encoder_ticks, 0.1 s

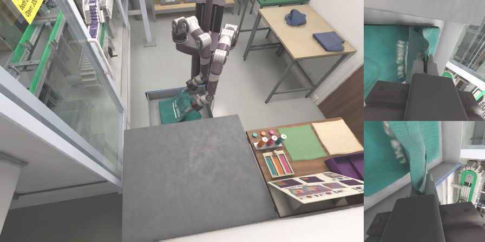R joints -47 62 28 86 115 -48 -94, 370 -79 161, 31 -65 -69, 29 -63 72, 9. L joints -6 70 22 69 -79 -39 116, 557 1 159, 31 -66 -69, 29 -63 72, 9. Torso joints 828. Base. Camera 1328 173 1302, -50 -14 -85, -26 97 -1
1515,2755,2366,3030,3353,1506,974,9,1983,2847,2297,2830,1154,1600,3368,9,828,0,0,2048

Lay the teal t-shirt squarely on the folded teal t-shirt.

1515,2758,2366,3028,3355,1511,974,5,1985,2848,2298,2830,1155,1603,3363,5,828,0,0,2048
